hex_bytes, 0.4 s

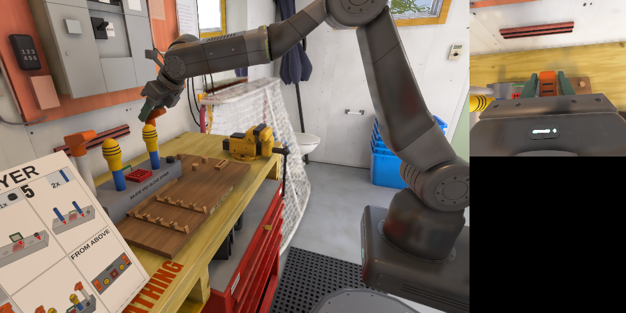R -257 163 709, -63 73 28, 40 0 92, 42. Base. Camera 376, -1 39 92, 100 3 0

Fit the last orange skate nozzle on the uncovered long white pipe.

7DA78246E7BF86284E2E3800800800
